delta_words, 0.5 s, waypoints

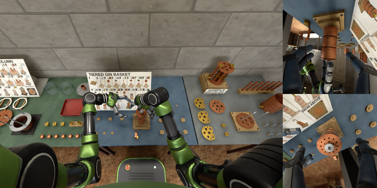R 2 707 316, -3 100 -1, 91 3 -42, 126, tips 0 -75 146, 12 74 147, -12 74 147. L -85 740 349, 81 51 -29, 33 1 94, 85, tips 0 52 146, 12 -50 147, -12 -50 147. Base. Head 0 58. Camera 890, 0 85 53, 100 0 0

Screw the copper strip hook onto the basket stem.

R right 1 down 2t500500500i500500500m500500500 L right 0 open 1t500500500i500500500m500500500 B500500500
